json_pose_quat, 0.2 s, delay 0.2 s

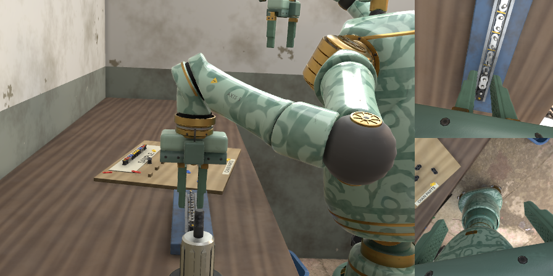R 394 -118 1172, 0 0 -100, 0 -100 0, 110. L 230 491 911, 0 2 -100, -78 -63 -1, 20. Camera -229 1091 1205, 57 -79 -23, -81 -59 5
{"right": {"position": [0.394, -0.118, 1.172], "rotation": [0.000, 1.000, 0.000, 0.000], "gripper": 0.110}, "left": {"position": [0.230, 0.491, 0.911], "rotation": [0.007, -0.902, 0.431, 0.005], "gripper": 0.020}}

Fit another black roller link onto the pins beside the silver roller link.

{"left": {"position": [0.300, 0.439, 0.913], "rotation": [0.007, -0.908, 0.420, 0.003]}}
